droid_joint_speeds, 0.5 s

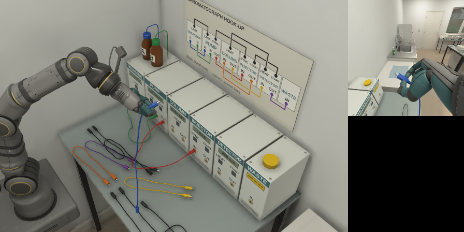R joints 27 -2 -8 63 156 -68 -96, 399 -298 527, 68 -18 -71, -25 -97 0, 2, tips 16 28 90, 15 49 91, 5 38 53. Torso joints 536. Base. Camera 21 -898 1163, 44 59 -68, 79 -61 -1

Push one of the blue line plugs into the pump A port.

[0.00, 0.00, 0.00, 0.00, 0.00, 0.00, 0.00, 1.00, 0.000, 0.000, 0.000, 0.000, 0.000, 0.000, 0.000, 0.000, 0.000, 0.000, 0.000, 0.000, 0.000]
